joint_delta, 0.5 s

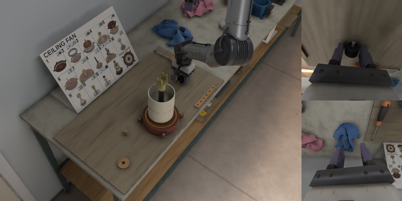R joints -39 11 -48 133 -22 -98 84, 60 -56 248, 0 0 -100, 67 74 0, 45. L joints 15 37 -90 94 18 -58 -66, 177 181 32, 0 0 -100, 56 -83 0, 45. Torso joints 670. Base. Camera 615 1105 1105, -19 -60 -78, -96 30 0

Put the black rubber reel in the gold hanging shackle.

L500500500500500500500462
